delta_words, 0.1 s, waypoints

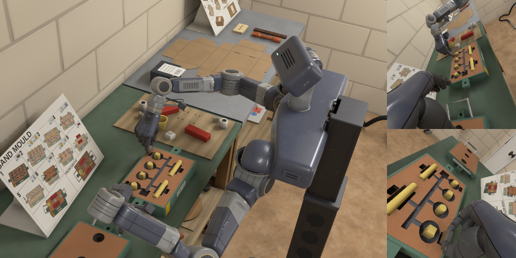R -85 1167 1371, 0 100 1, -40 1 -92, 10, tips 15 29 124, 15 63 125, 7 45 63, -10 43 56, -22 42 51. L -127 1046 934, 2 98 17, -7 17 -98, 96, tips 15 12 123, 21 -106 124, 4 -106 125, -13 -107 122, -28 -104 102. Base. Camera 2109, 4 61 79, 100 -7 0

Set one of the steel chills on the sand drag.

R down 6 near 2 tipnear 1 tipleft 2 close 10t501513496i502487496m500500500r500500500l500500500 L down 1 tipaway 0 B500501500
